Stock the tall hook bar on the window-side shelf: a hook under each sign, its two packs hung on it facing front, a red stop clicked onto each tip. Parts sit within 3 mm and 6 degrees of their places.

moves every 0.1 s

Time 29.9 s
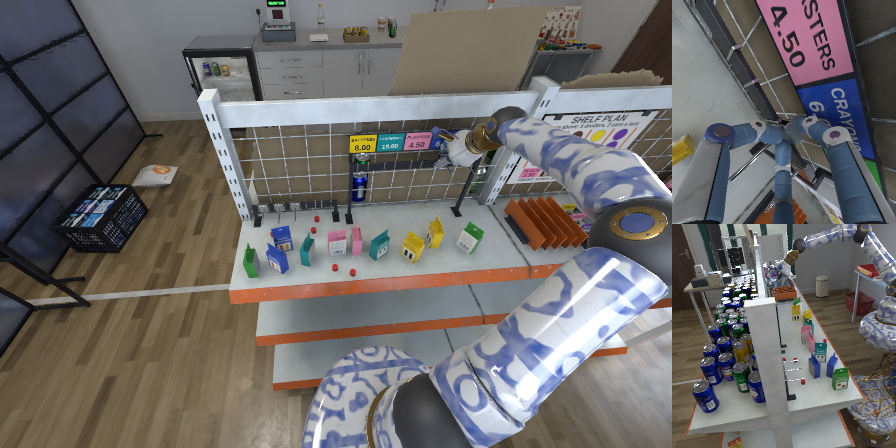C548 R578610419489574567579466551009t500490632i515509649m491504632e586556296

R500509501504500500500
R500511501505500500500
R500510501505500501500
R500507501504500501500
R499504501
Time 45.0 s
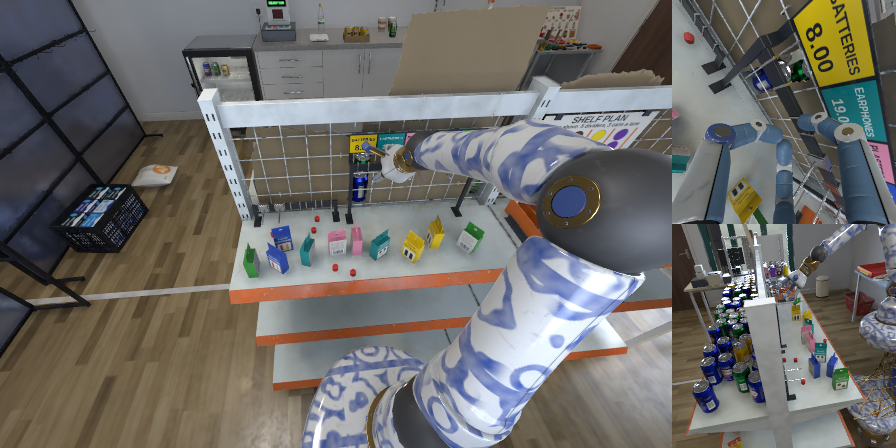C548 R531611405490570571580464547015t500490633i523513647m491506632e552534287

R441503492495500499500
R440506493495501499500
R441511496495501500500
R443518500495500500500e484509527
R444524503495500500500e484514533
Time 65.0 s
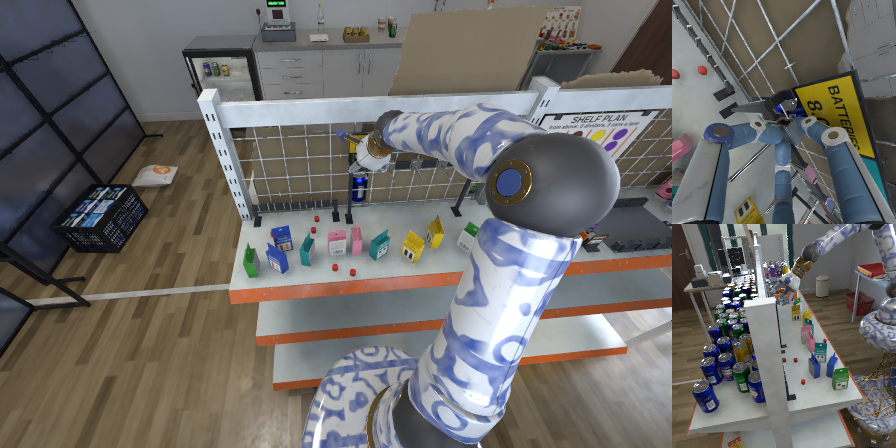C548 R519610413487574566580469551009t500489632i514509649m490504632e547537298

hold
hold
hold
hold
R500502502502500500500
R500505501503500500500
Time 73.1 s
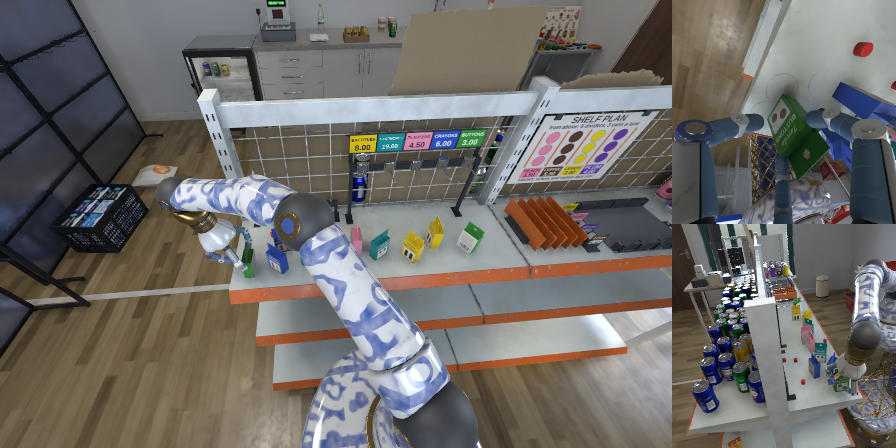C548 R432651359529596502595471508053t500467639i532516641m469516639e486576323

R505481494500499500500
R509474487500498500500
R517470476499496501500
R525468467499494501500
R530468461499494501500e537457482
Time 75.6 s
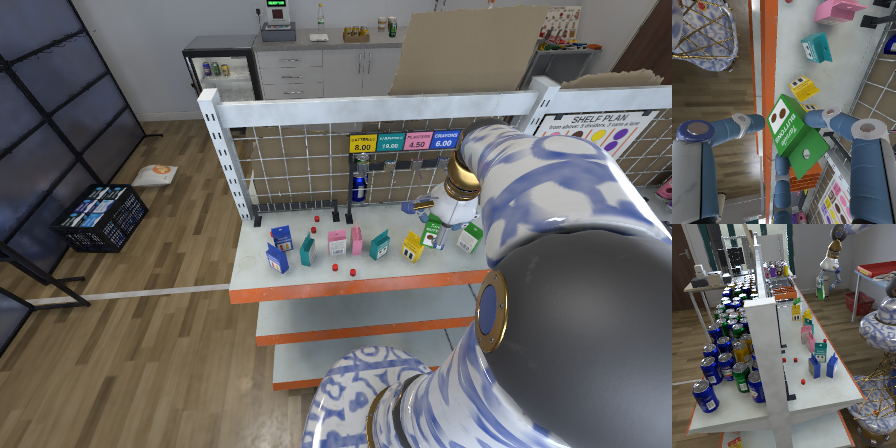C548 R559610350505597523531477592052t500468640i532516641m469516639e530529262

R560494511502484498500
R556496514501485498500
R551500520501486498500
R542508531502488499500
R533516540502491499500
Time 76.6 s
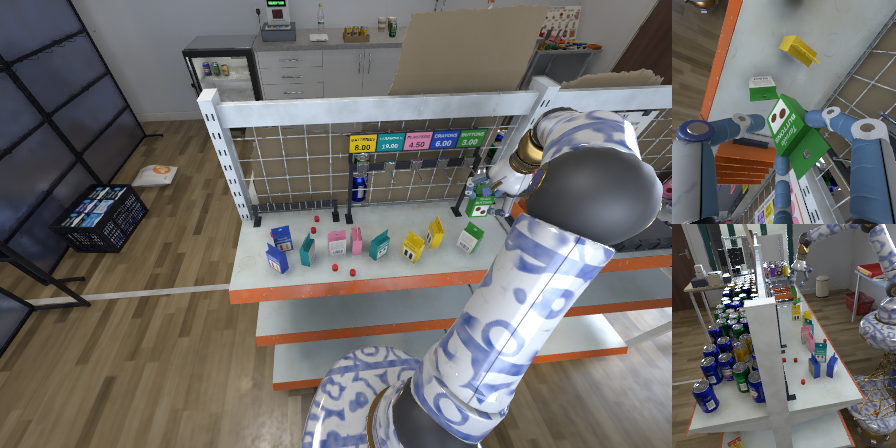C548 R600620386497596528492472596052t500468640i532516641m469516639e561543300

R502507520
R499502509
hold
R499500501
R499500501500499500500
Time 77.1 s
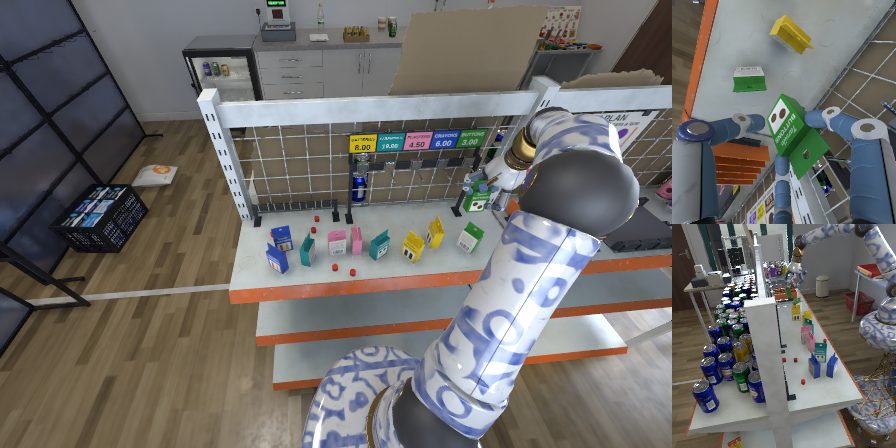C548 R601622391497596529491471595052t500468640i532516641m469516639e563545304

hold
hold
hold
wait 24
R499500505503500500500
R499501510506500501500
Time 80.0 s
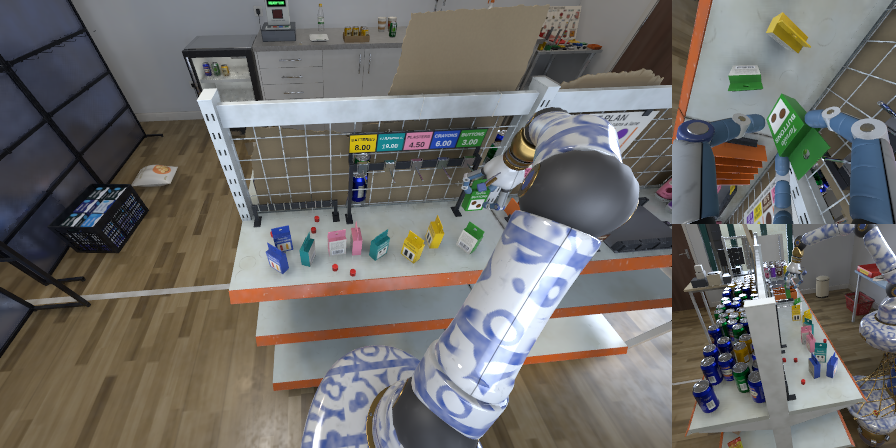C548 R601622393497595531490468594052t500468640i532516641m469516639e563546304

R499501514507500502500
R499501516507500502500
R498501516
R498500517502500500500
R498500523
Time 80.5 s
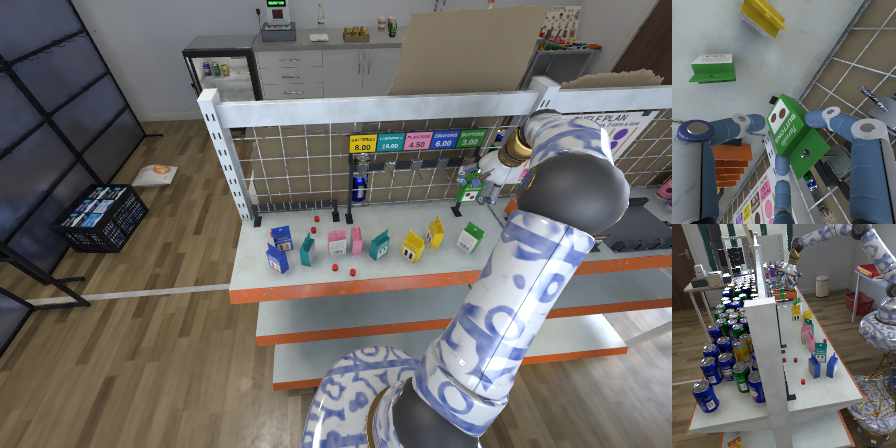C548 R600622402495592539491461592052t500468640i532516641m469516639e565548307

R498500527
R498501524
R498501518
R499502509
R500503503
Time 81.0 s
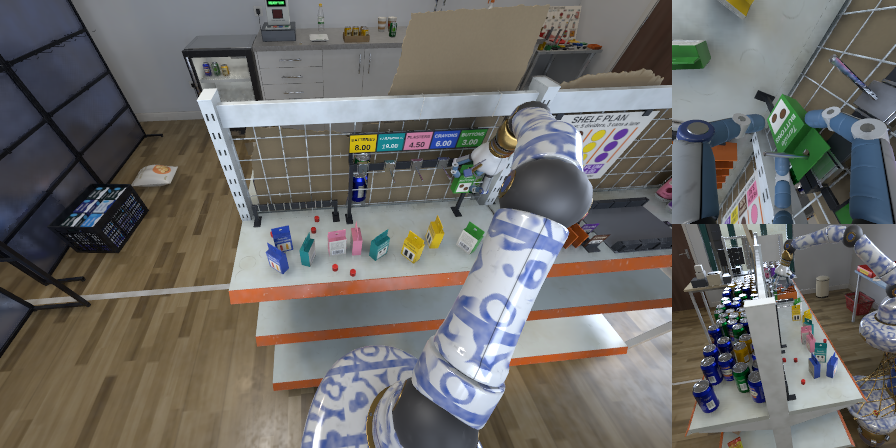C548 R599623412495592539491461592052t500468640i532516641m469516639e566556315

hold
R500501500
hold
hold
hold
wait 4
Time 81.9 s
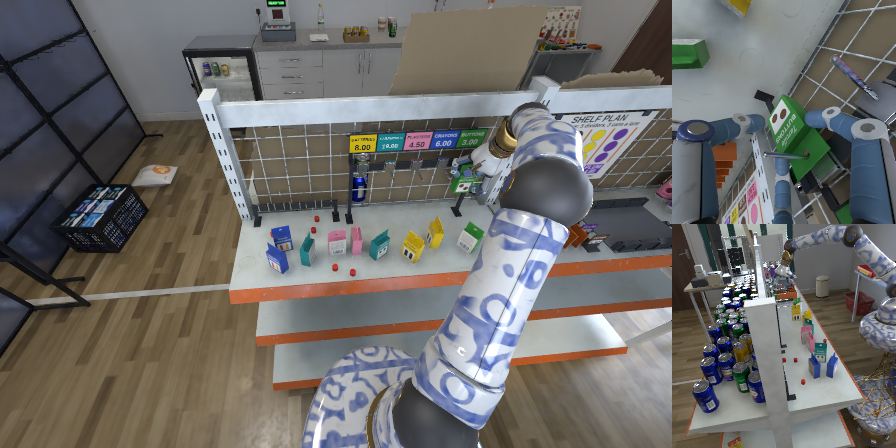C548 R599623412495592539491461591052t500468640i532516641m469516639e566556315

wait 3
Ri494499499m506499500
Rt500496502i498502502m501502503
Rt500490506i504505505m495505506
Rt500490506i506506505m493506506
Rt500493504i506505504m494505505
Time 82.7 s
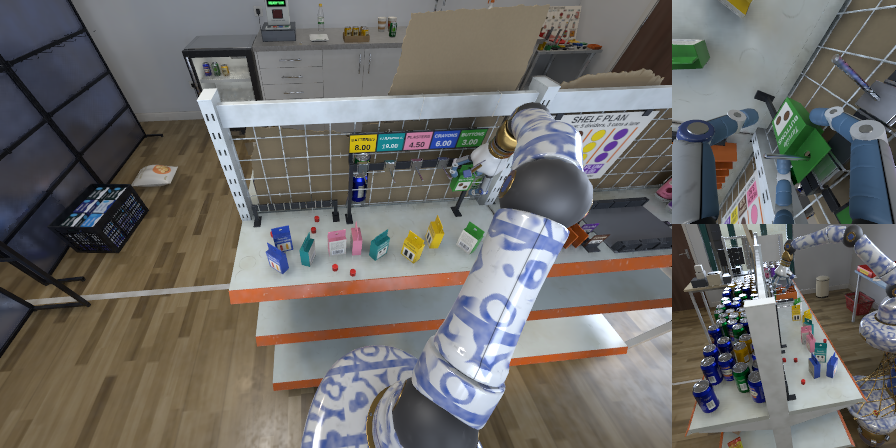C548 R599624412495592539491461592069t500458646i537521646m463521646e566556315

Ri503502501m497502502
Rt500498500
Rt500499500
R500500499
R501499496
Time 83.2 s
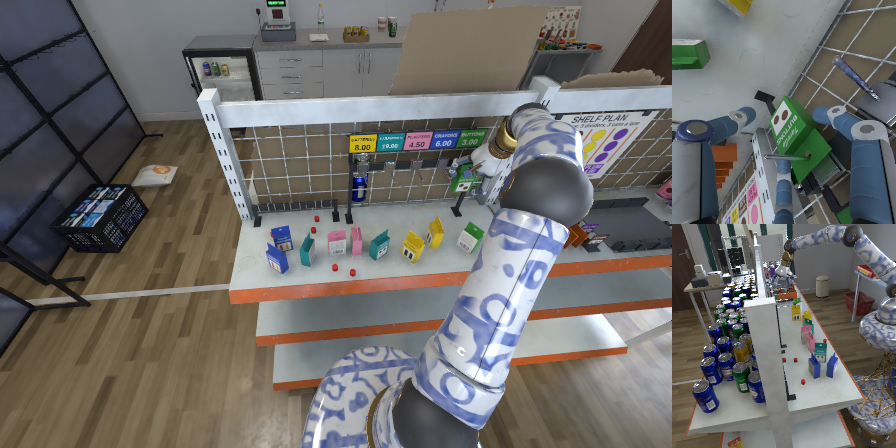C548 R599624412495592539491461592073t500456646i539522646m461522647e566555315

R502497491
R502494484
R502490480
R501487481
R501489486
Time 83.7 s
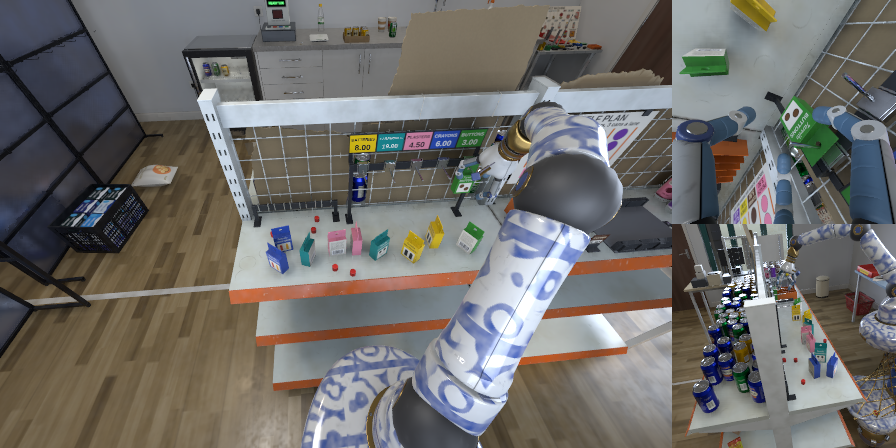C548 R600619403495592539491460591073t500456646i539522646m461522647e565549308

R501494493
hold
hold
hold
hold
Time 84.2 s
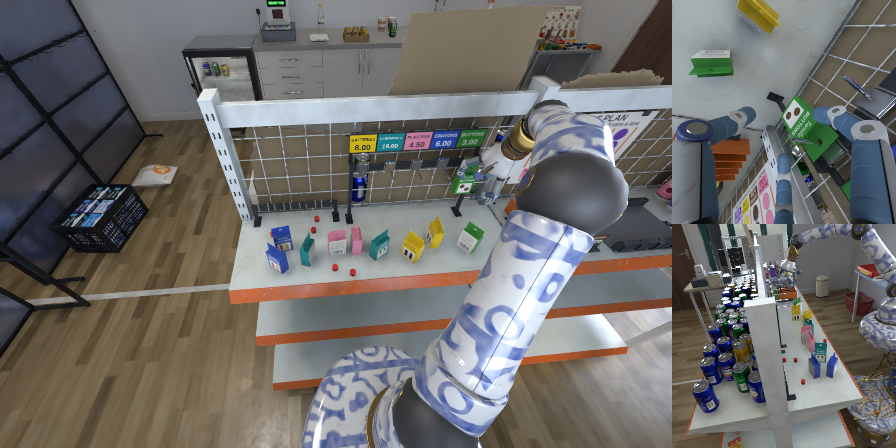C548 R600618402495592539491461592073t500456646i539522646m461522647e565548307

hold
hold
hold
hold
hold
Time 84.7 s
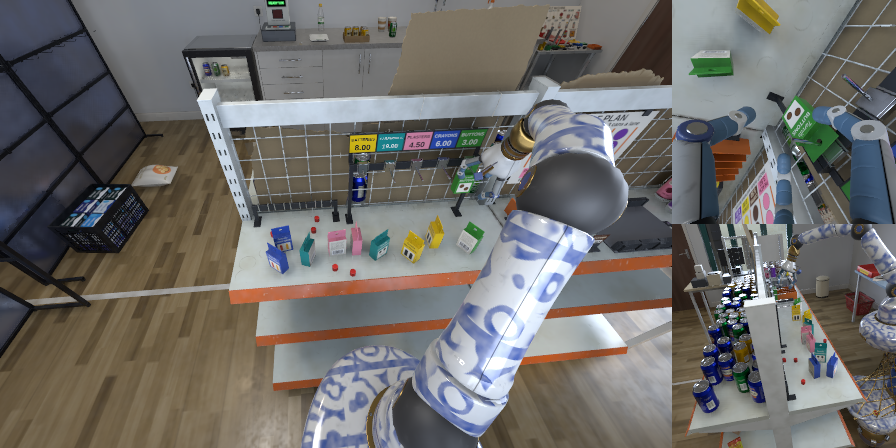C548 R600618402495592539491461592073t500456646i539522646m461522647e565548307

R496501491500499500500
R491502480499497499500
R484503465499495499500
R478505453498494500500
R474506448498493499500
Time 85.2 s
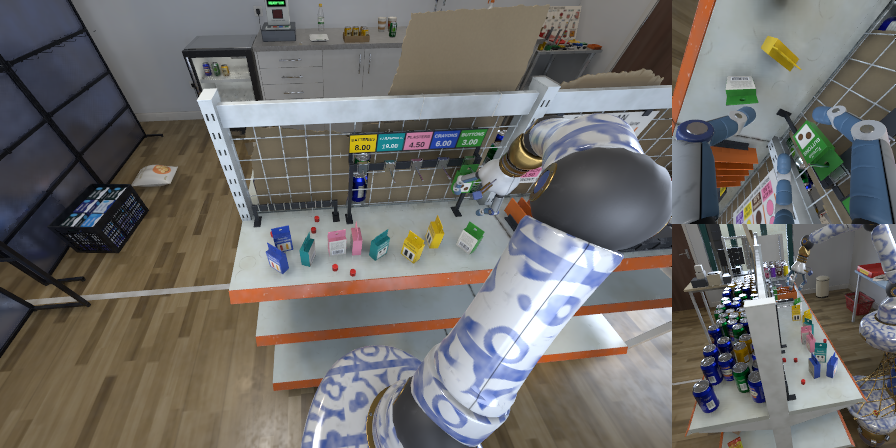C548 R592620385493593537483462591073t500456646i539522646m461522647e559540296

R469507450497491499500
R460509462497489500500
R451511477497487500500
R444512488496485499500
R439513494496484499500
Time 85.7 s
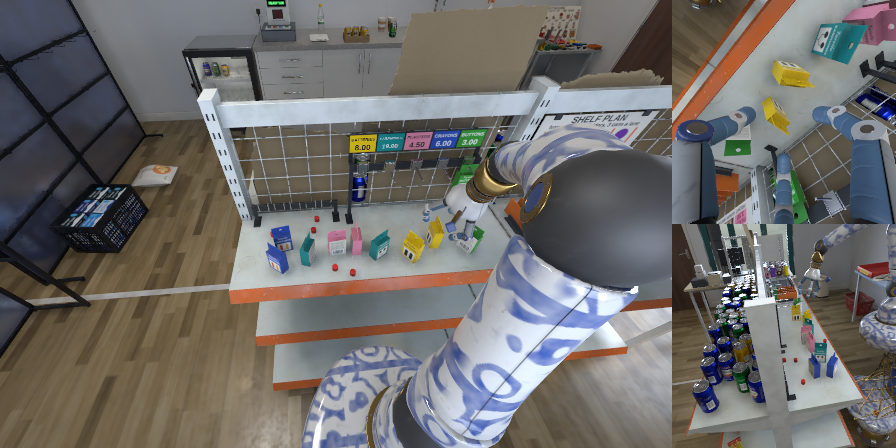C548 R566626370488594531462467586073t500456646i539522646m461522647e547532282

R438513496497484499500
R439513496497485500500
R446514499497487500500
R456516502498489500500
R473514504499493500500
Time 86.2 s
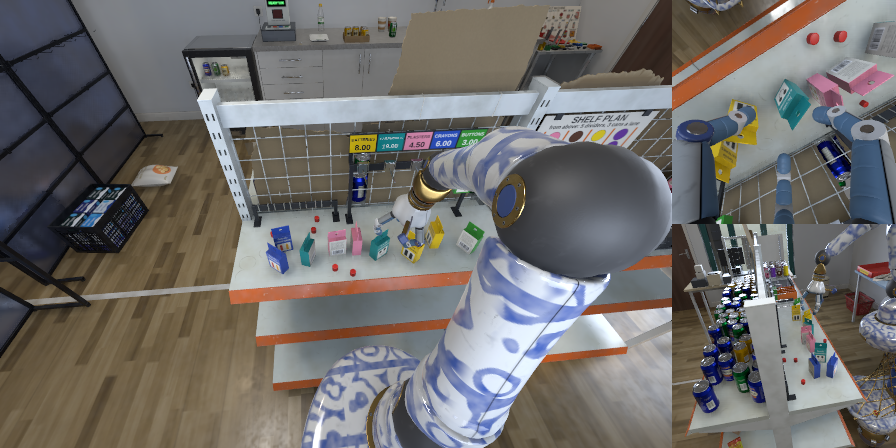C548 R537634369483596523441471575073t500456646i539522646m461522647e542532284

R487510505499497500500
R496505503
R500502501500500501500
hold
hold
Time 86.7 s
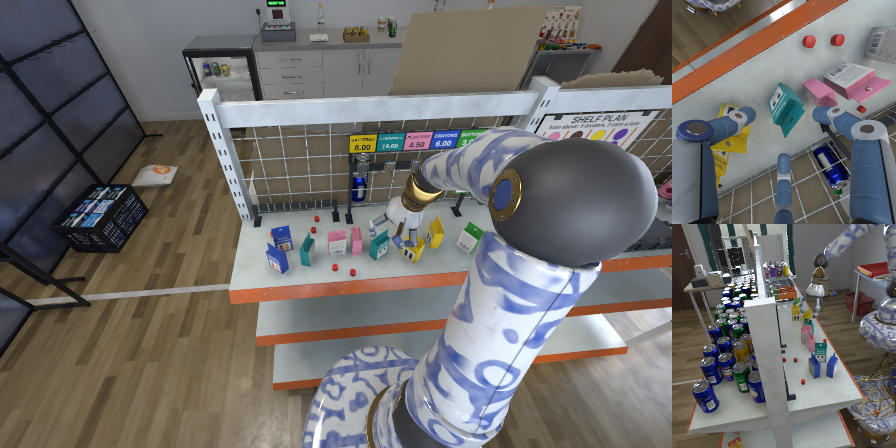C548 R535636370482596522440471575073t500456646i539522646m461522647e542533287

hold
R500504501
R499509501
R499517501500501501500
R499522501501501501500
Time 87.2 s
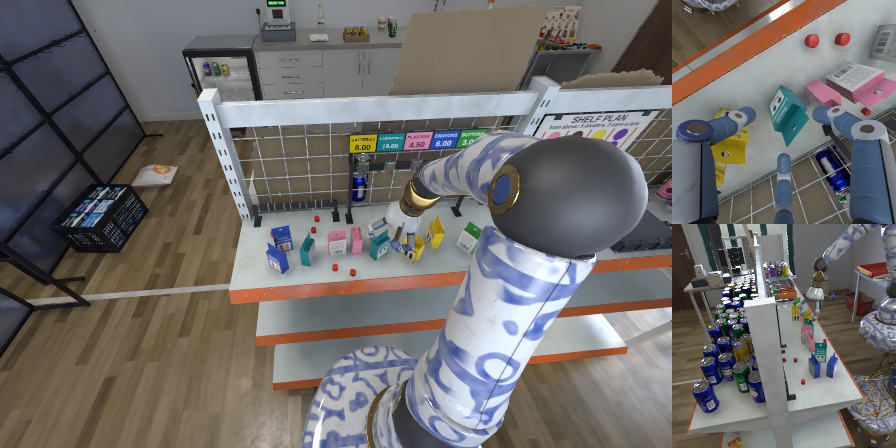C548 R535642371481596523441471575073t500456646i539522646m461522647e544534290

R500524501
R500523500
R500516500
R500509500
R500504499
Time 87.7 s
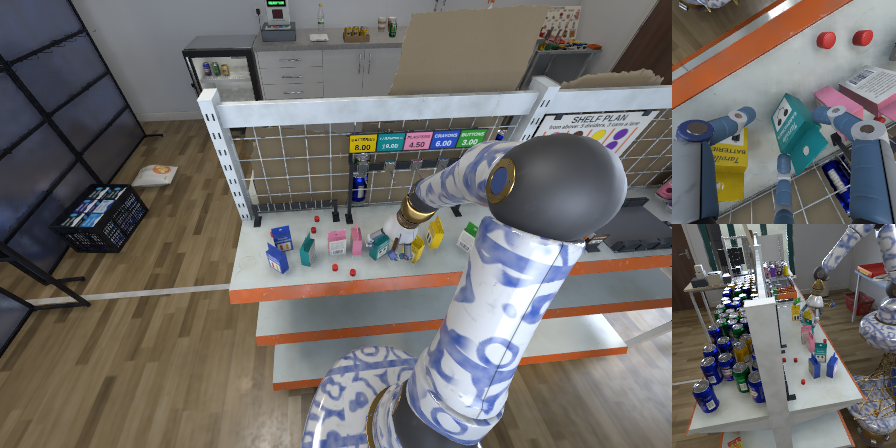C548 R535651371481595523441470575073t500456646i539522646m461522647e547536296

hold
hold
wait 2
R499501500t500506494i495497494m504497495
R499502500
R500502500t500505494i495497494m504498494
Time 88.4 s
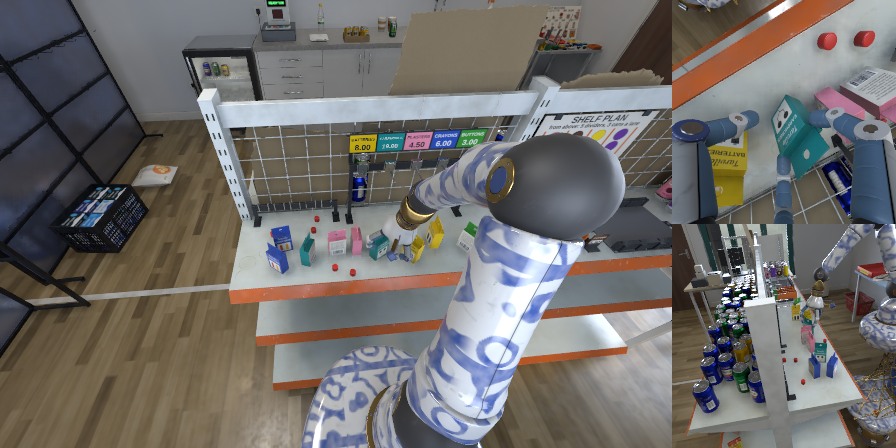C548 R535652371481595523441470575062t500461641i534520641m465520642e547536296

Rt500504494i496498494m504498494
Rt500503496i498499497m503499496
Rt500502502i497498501m503499501
Rt500502503i494497501m507497501
R500499500t500503502i492496499m508496500
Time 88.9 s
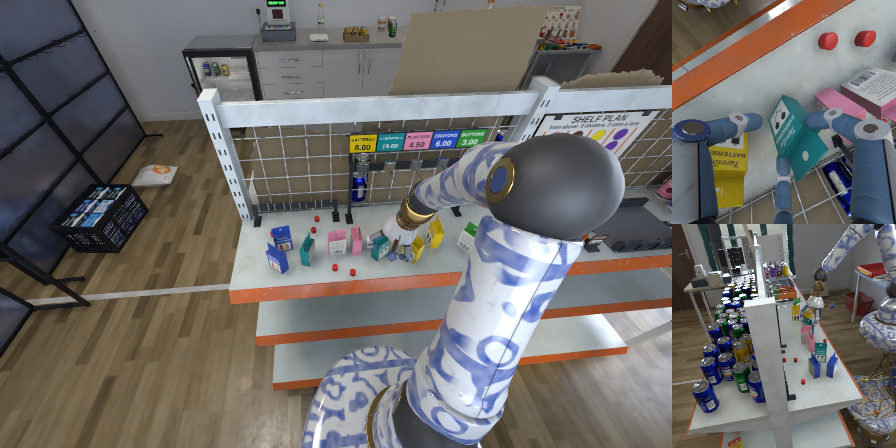C548 R535652371481595523441470575055t500466640i532517640m468518641e547537296

R500495500t500504499i492496496m509496497
R500489501500501500500t500503498
R502479503500505500500i492498497
R504469507500510500500
R508459514500520500500
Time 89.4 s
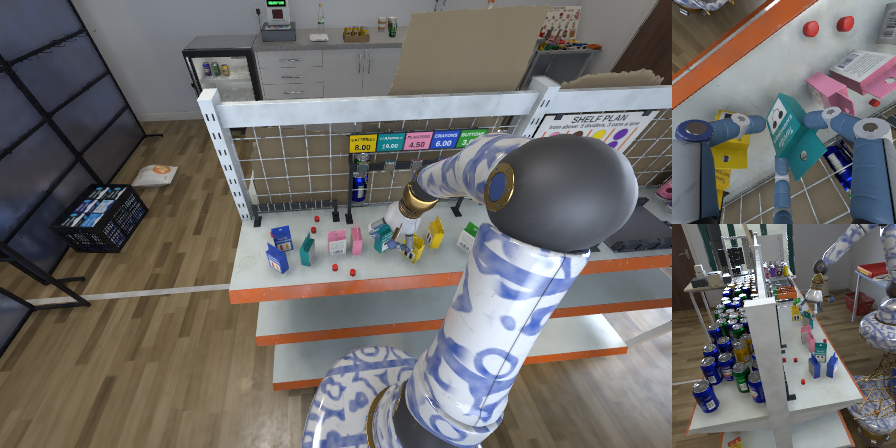C548 R536641373484595525451470582051t500469638i531514638m468515640e544534291

R511454521500528500500
R512458525500529499500
R510465525500526499500
R506477520500517500500
R503489514500508500500
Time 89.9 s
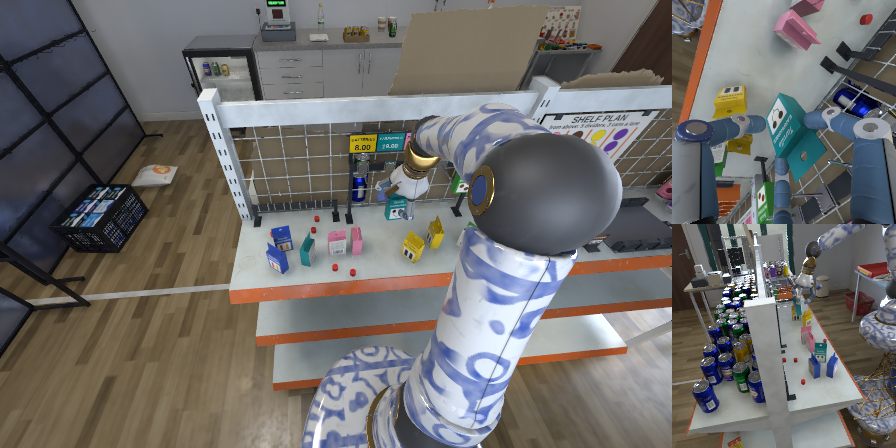C548 R541622385497596529489471595051t500469638i531514638m468515640e539533290

R501496507
hold
hold
hold
hold
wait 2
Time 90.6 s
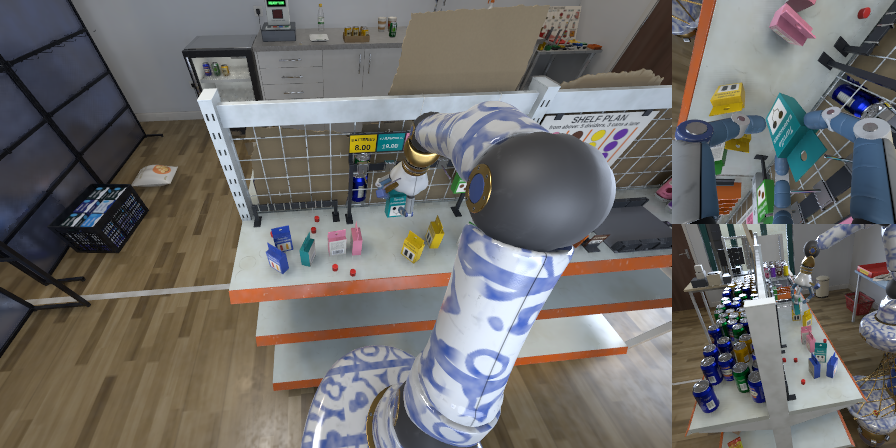C548 R541622386497596529490471595051t500469638i531514638m468515640e539534291

R499501505503501500500
R497502511505502500500
R496503514506503499500
R496503516507503499500
R497502516505502500500
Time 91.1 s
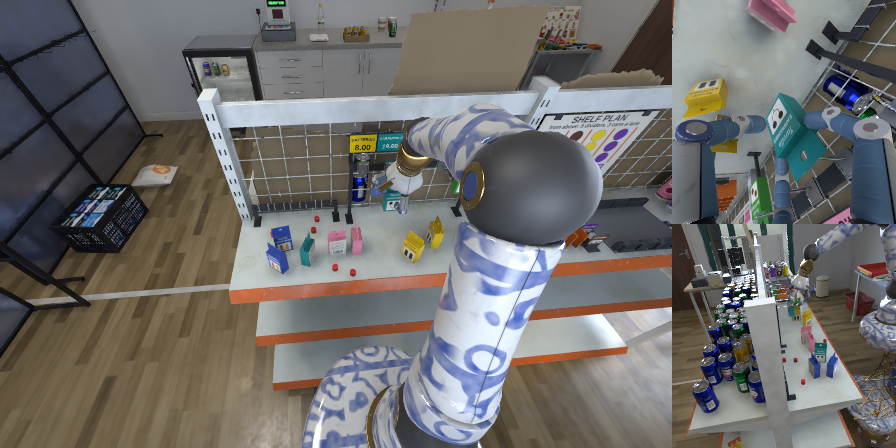C548 R540623393499592538494462592051t500469638i531514638m468515640e539534293

R498500517502501500500
R498500522
R498500526
R498500525
R498500520
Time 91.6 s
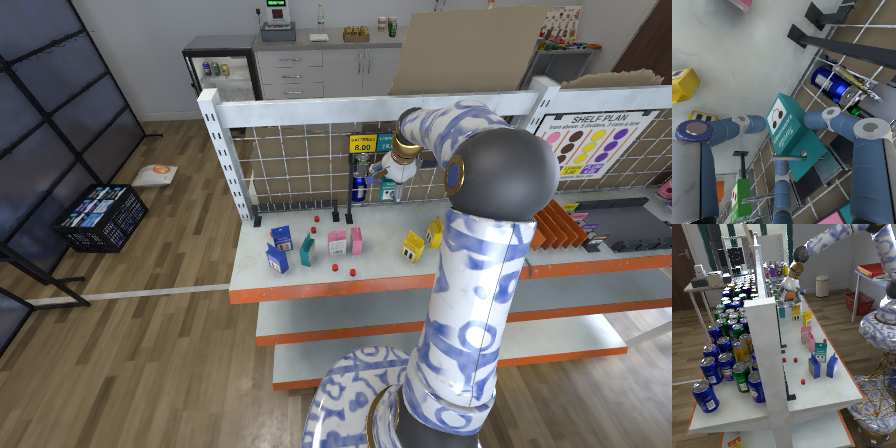C548 R539623405499592538495462592051t500469638i531514638m468515640e539539303

R499501512
R500502505
R500502501
hold
hold
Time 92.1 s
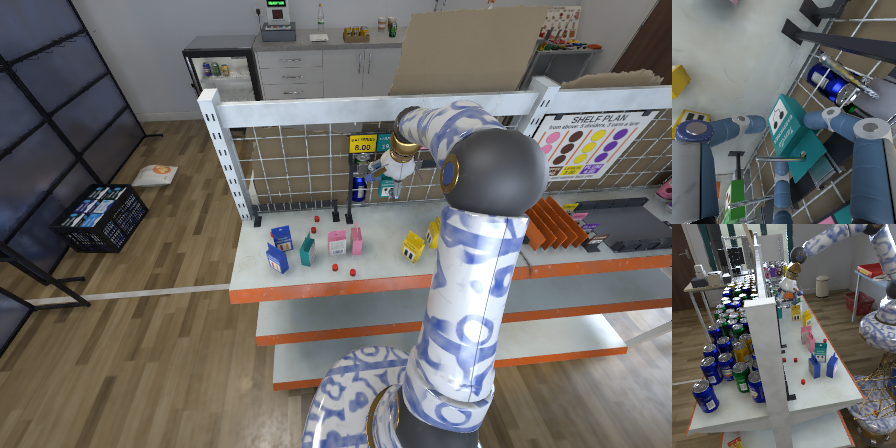C548 R539624408500592539495461592051t500469638i531514638m468515639e539540306

hold
hold
Rt500499501i494500499m506499499
Rt500494505i499503504m501502503
Rt500490507i505506507m495506506
Rt500488507i507507507m494506506
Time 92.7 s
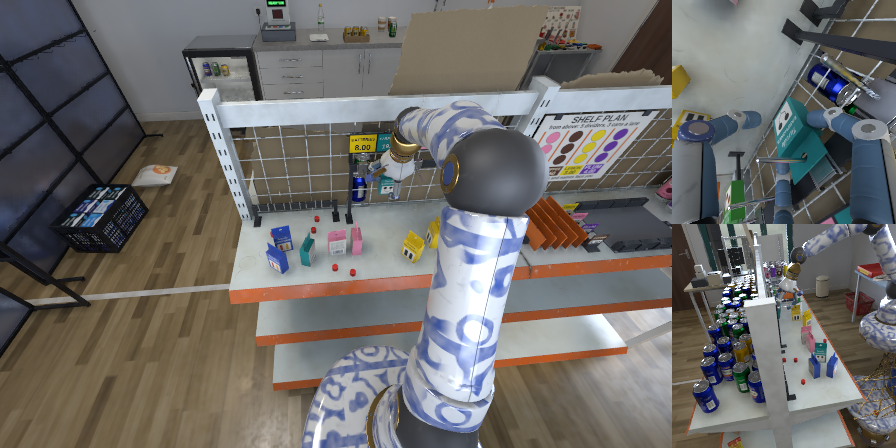C548 R539624408500592539495461592063t500461644i534519643m465519644e539540306

Ri506505505m494505504
Rt500496502m497502502
hold
hold
Rm501500500
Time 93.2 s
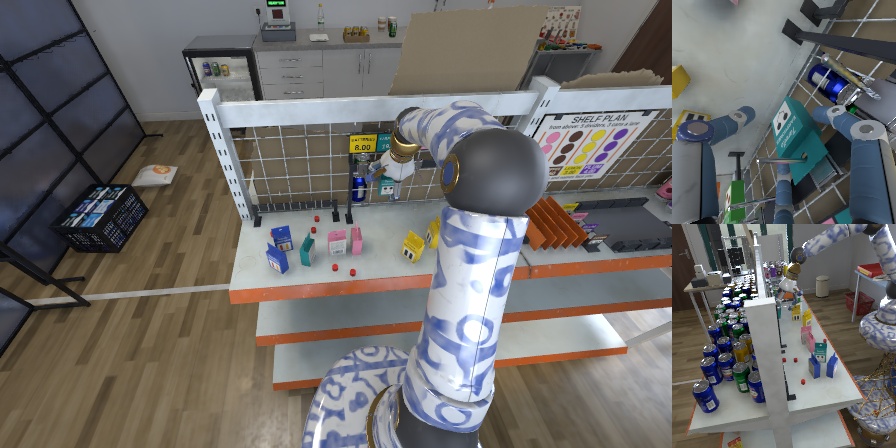C548 R539624408500592539495461592074t500455647i539522647m461523647e539540306

hold
R500500498
R501499495i499500500
R502497490
R502493484
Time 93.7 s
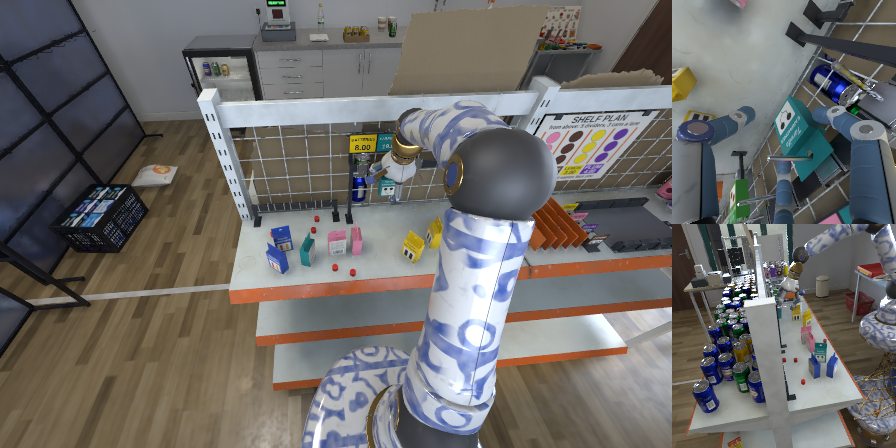C548 R539623404500592539495461592073t500455647i538522647m461523647e539539304

R502489481
R502487481
R501490487
R500495494
R500499499
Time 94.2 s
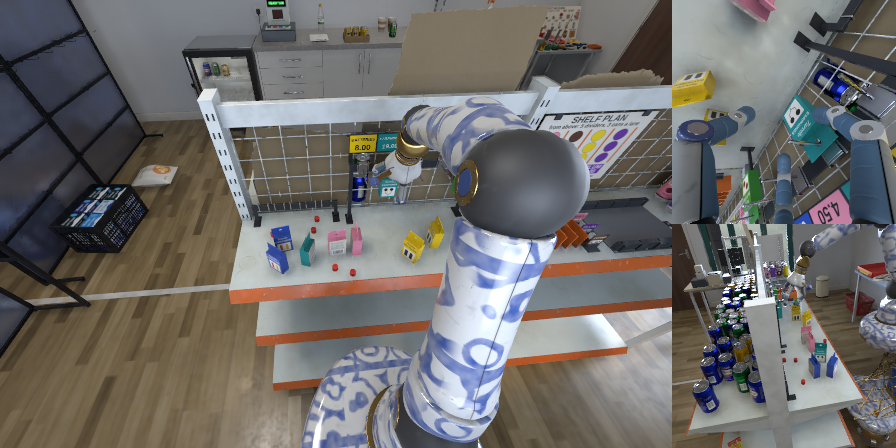C548 R540618398500592539495461592073t500455647i538522647m461523647e539535296

hold
hold
hold
hold
hold
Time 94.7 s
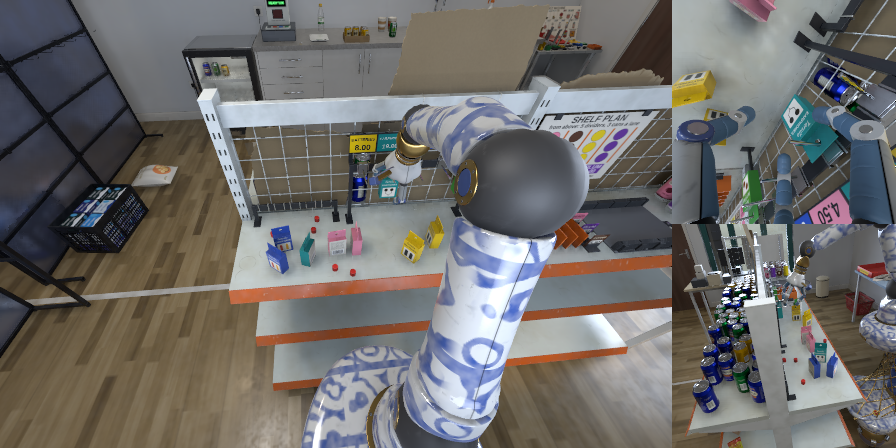C548 R540619398500592539495461592073t500455647i538522647m461523647e539535296

hold
R496496493500498499500
R491491485499496497500
R484484473498493495500
R478479463497490494500
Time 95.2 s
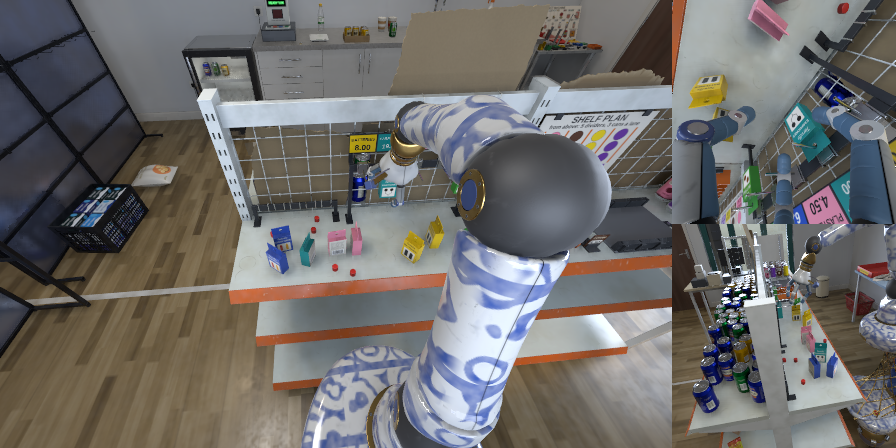C548 R534614389501593538485463592073t500455647i538522647m461523647e536533289

R474475457497488493500
R472474455497487492500
R470478458496486491500
R467485463495485491500
R461498472494482490500
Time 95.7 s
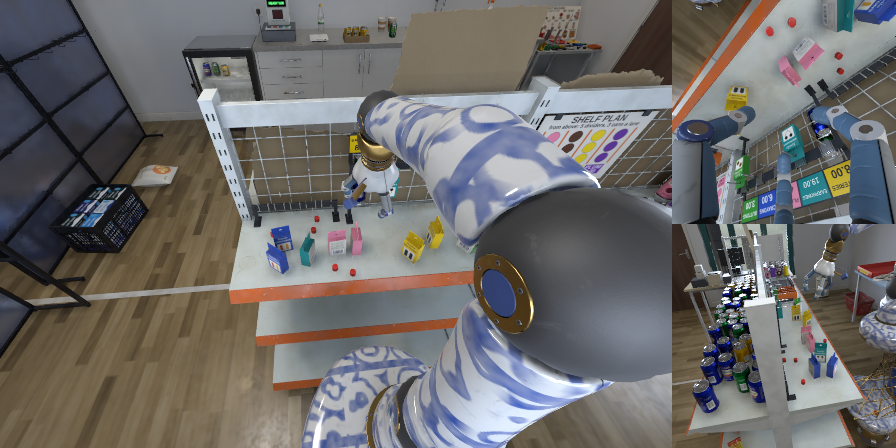C548 R518603367507594534455473585073t500455647i538522647m461523647e531529268

R454511481493480489500
R450521489492478489500
R448525493492477489500
R447526493493477489500
R446527493493478489500
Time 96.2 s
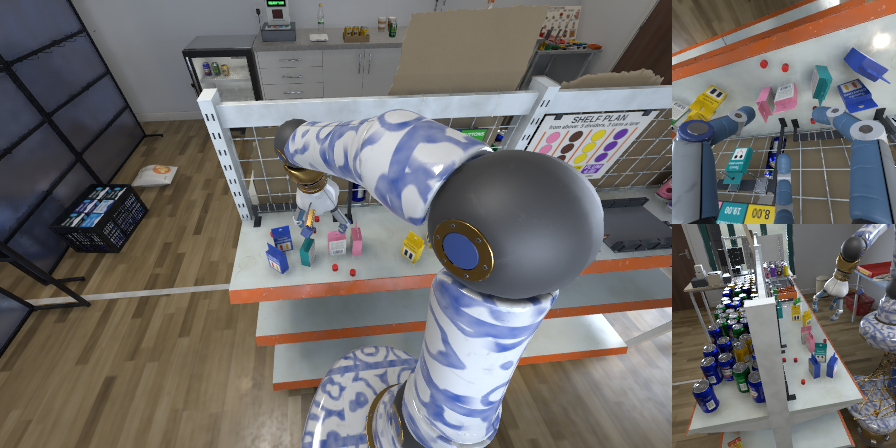C548 R490615360516595525420498560073t500455647i538522647m461523647e527530280

R447527493492478490500e484514546
R447527493491477490500
R448526493491477491500
R448527493491478491500
R456527496492481492500
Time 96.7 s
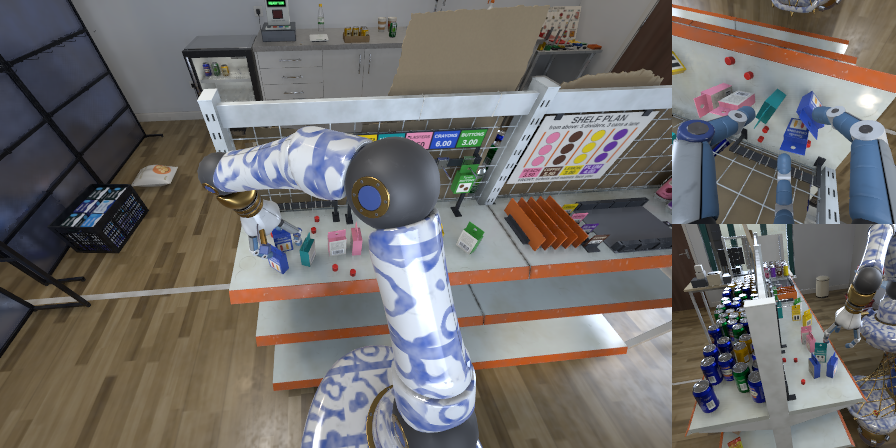C548 R461630356526595517405522521073t500455647i538522647m461523647e513542304

R465525500494485494500
R479518503497491497500
R491512504499496500500
R498506503
hold
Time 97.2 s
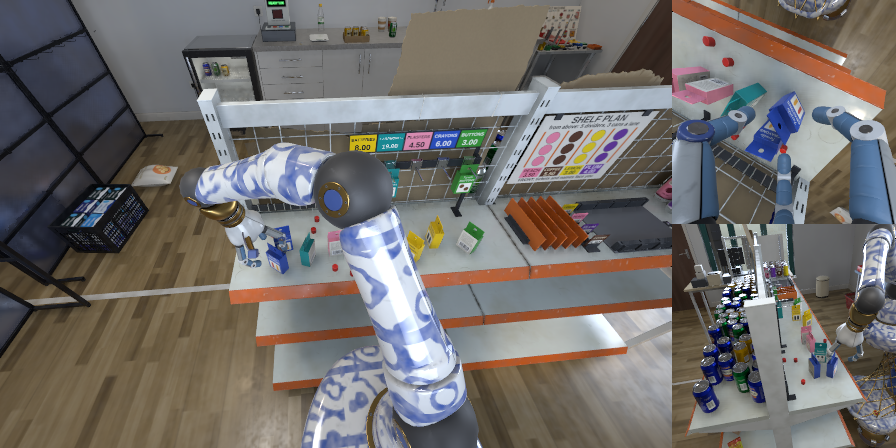C548 R453638358528595516404527508073t500455647i538522647m461523647e504551312

hold
R501499500500500500500
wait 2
R499504500500499500500
R499509500
R499516501500499501500
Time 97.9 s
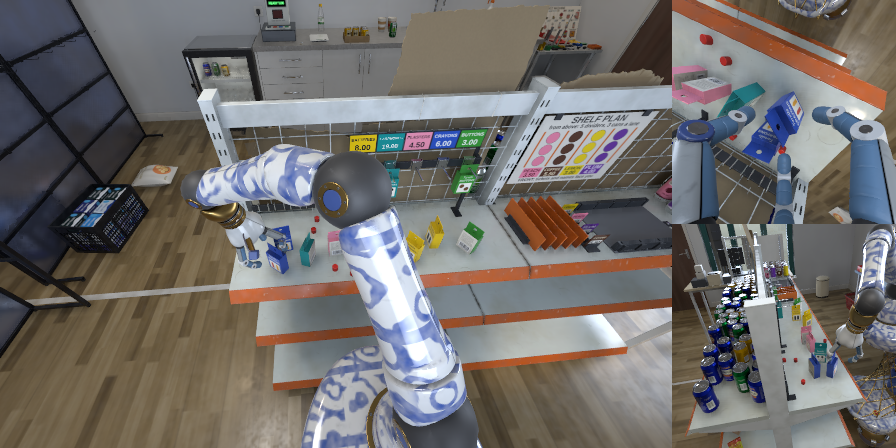C548 R453640358528595516404527507073t500455647i538522647m461523647e504551313

R500522501
R500524500
R499522500
R500515499
R501508500
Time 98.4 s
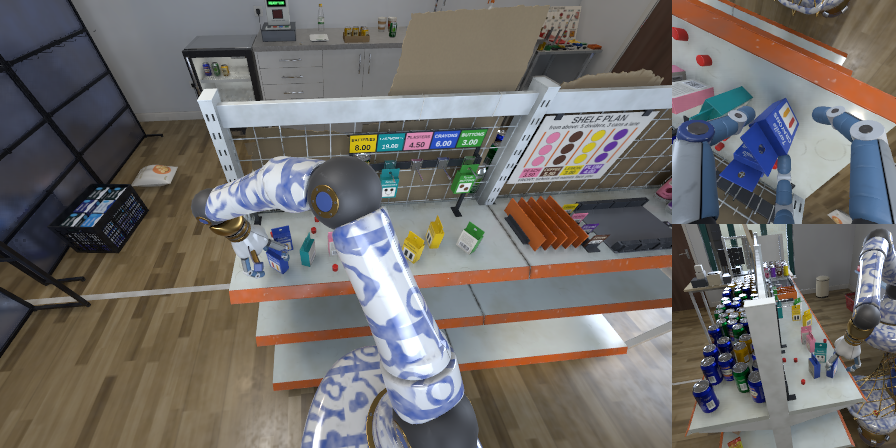C548 R453651358527595516404526507073t500455647i538522647m461523647e502555316

R500503500
hold
hold
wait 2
R500502500t500505495i496497494m504497495
R500503500
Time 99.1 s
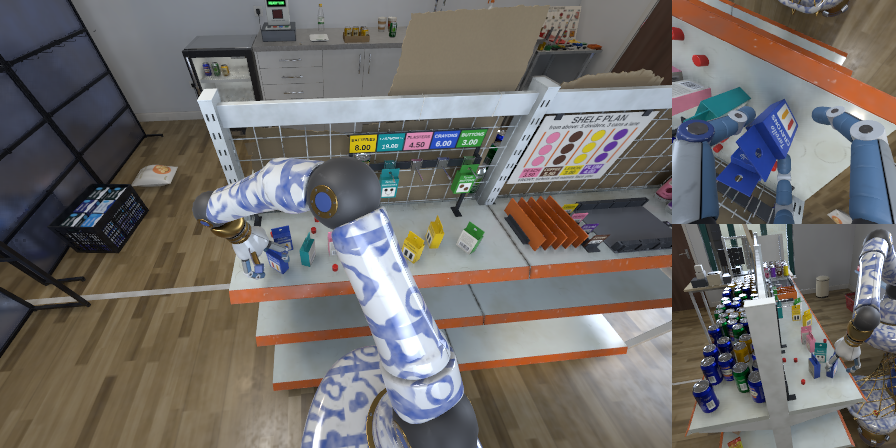C548 R453652358527595516404526507070t500457646i537521646m463522646e501555316

R500502500t500505494i496498494m504497494
Rt500505494i496498494m504498494
Rt500505497i499499500m501500500
Rt500503501i496498501m504498501
Rt500505501i493496500m508494500
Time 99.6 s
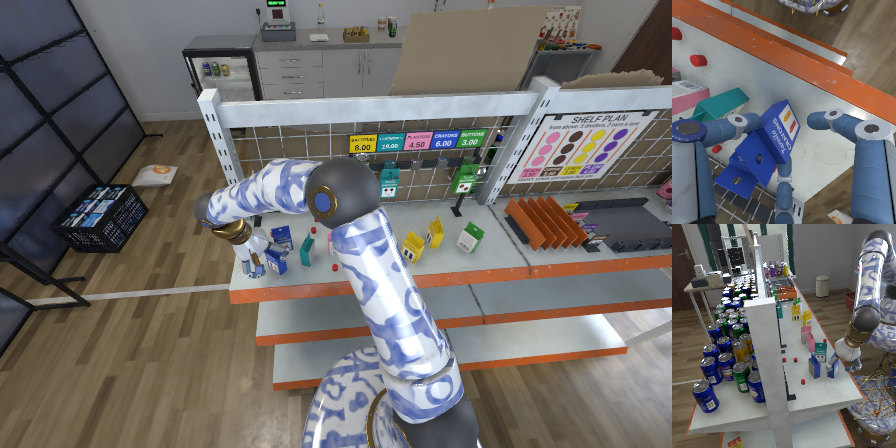C548 R453653358527595516404526507059t500463639i532518640m467520641e501556316

R500499500
R500495500t500506497i495497497m507494497
R501489500500499500500
R507480497t500506497m505493497
R514471494500498500500
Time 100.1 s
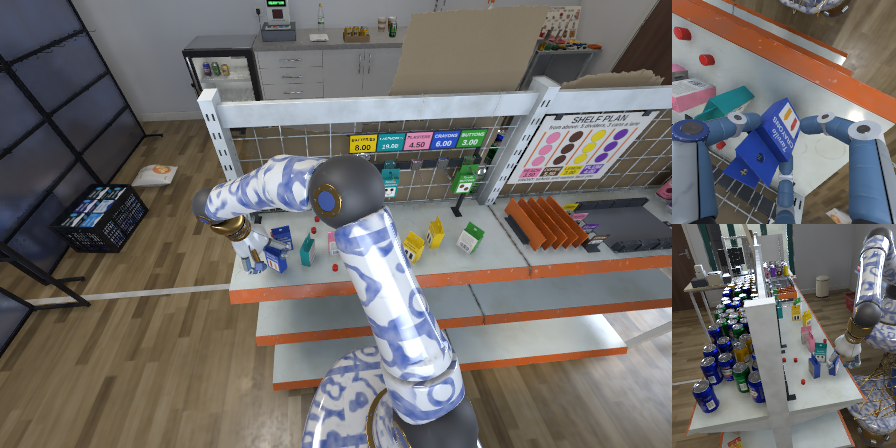C548 R454648357527595517404526506050t500464639i524514637m471520640e503553314

R526466488499496500500
R537464484499495500500
R543462481499495500500m504492497
R545462480499494500500
R546464481499494499500
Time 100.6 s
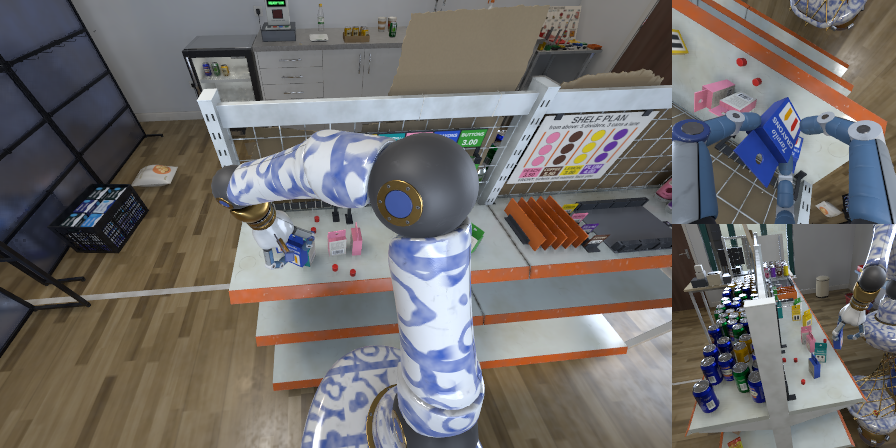C548 R473628349524595519403525496050t500464639i524514637m470519640e520536295

R547468485499494499500
R549478496499493499500
R552487508499492500500m504492498
R554495518499492499500
R555501523500492499500
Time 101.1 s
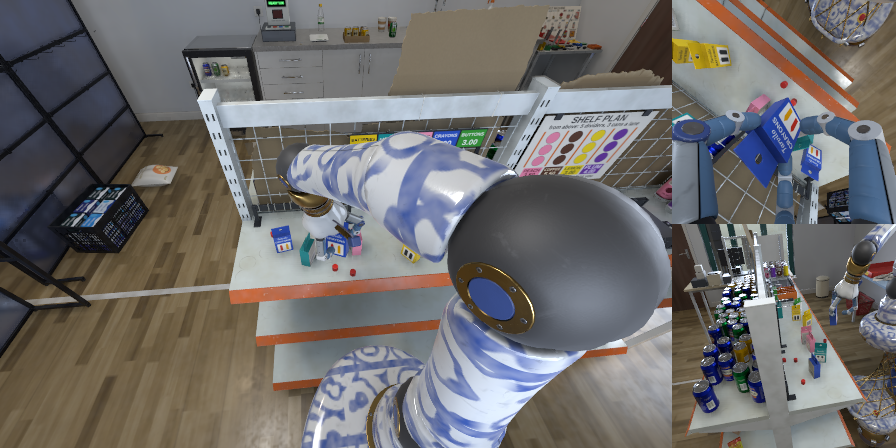C548 R501618350521595522405525482050t500463639i524514637m470519640e528529271

R556503525500492499500
R557502526500492499500
R556503526501492499500
R556503526501492499500
R556503526501491499500
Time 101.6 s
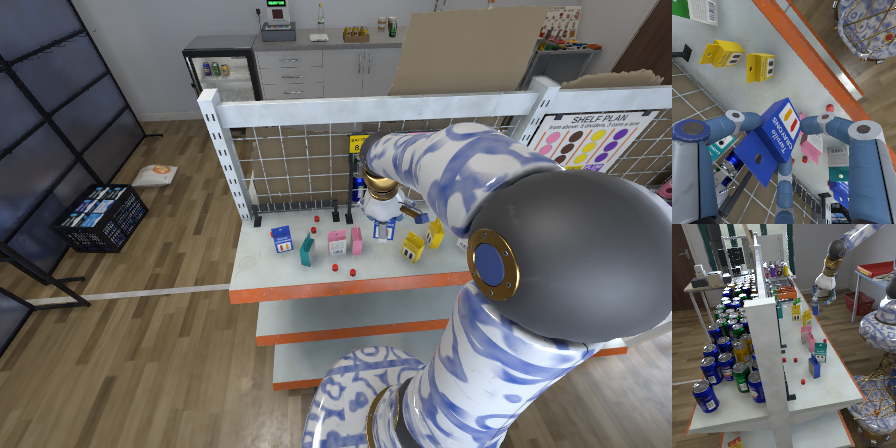C548 R532620364517595525409525467051t500463639i524514637m470519640e532529273

R556503526501491499500
R557503526501492499500
R556503526501492499500m504491498
R556503526501492499500
R555503526501492499500e528510524
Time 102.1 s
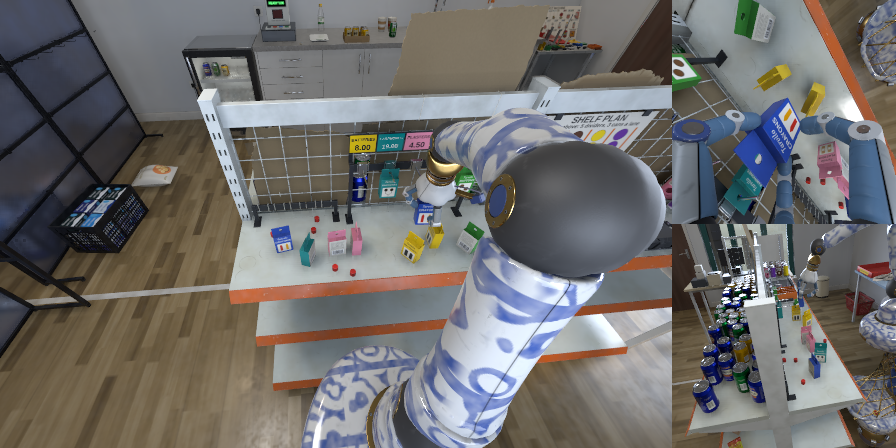C548 R563621378513595528416526453051t500463639i524514637m469518640e541532286

R550503526501492499500
R542503525501494500500
R525502521501496500500
R511501515
R503500507
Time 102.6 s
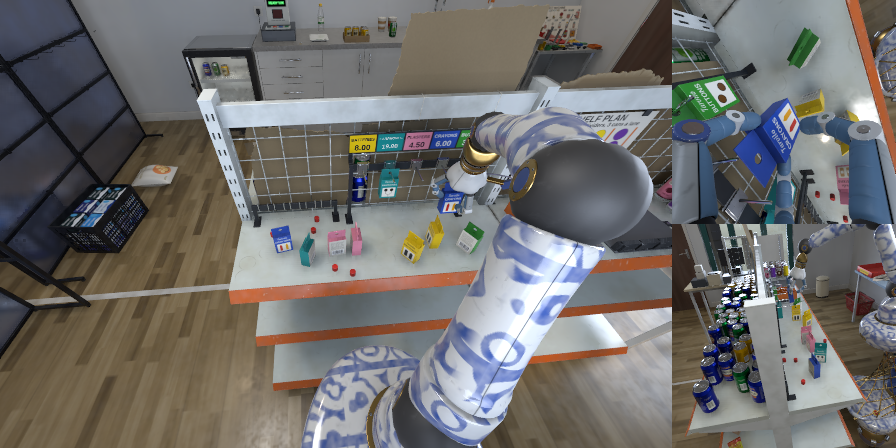C548 R581623390510595529421526445051t500463639i524514637m469518640e553538296

R500500502501500499500
hold
hold
hold
hold
hold
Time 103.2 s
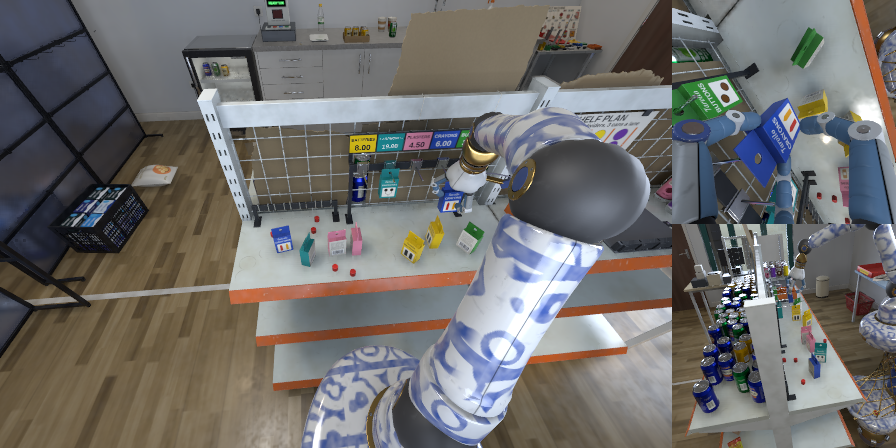C548 R581623390511595530421527445051t500463639i524514637m469518640e553538297

R500501505502499502500
R501503511505498504500
R501504514506498504500
R501503516505498504500
R499501516503499503500
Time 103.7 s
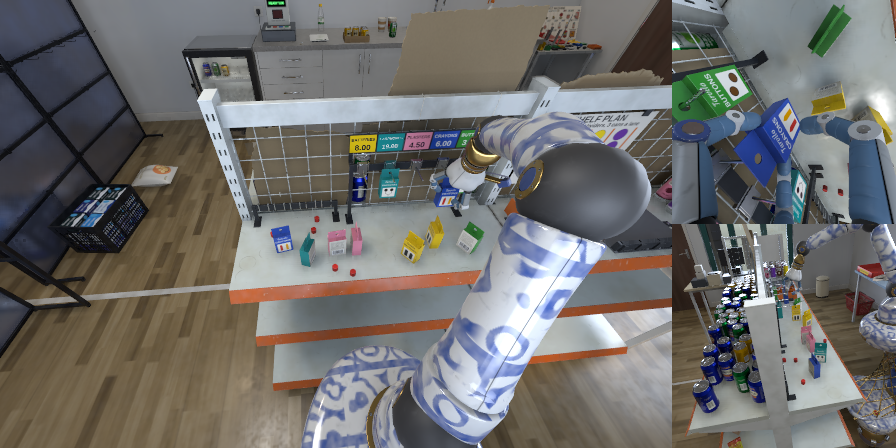C548 R581624397504593537421526444051t500463639i524514637m469518640e557540299

R499501516
R498500516501500500500
R498501516
R499502510
R500502503
